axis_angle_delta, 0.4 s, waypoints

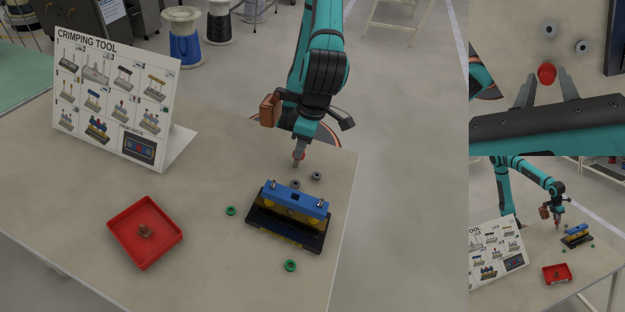R 564 150 72, 0 0 -100, 100 5 0, 36. Base. Camera 1091 219 564, -61 -31 -73, -48 88 3

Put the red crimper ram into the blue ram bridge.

position: 0.0 0.0 -0.1; gripper: 0.0
base: 0.0 0.0 0.0
